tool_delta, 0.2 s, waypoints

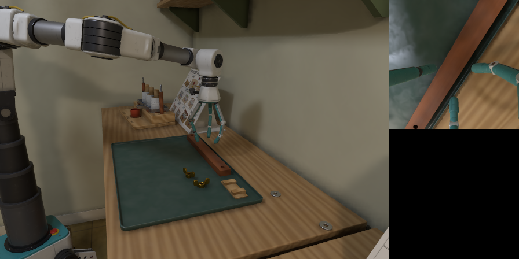R 52 356 952, -1 100 0, 94 1 33, 64, tips 0 -38 199, 33 19 199, -33 19 200. Base. Camera 426, 0 32 95, 100 -1 0

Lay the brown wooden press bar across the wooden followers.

R497501519499499501501t500500500i500500500m500500500 B500500500
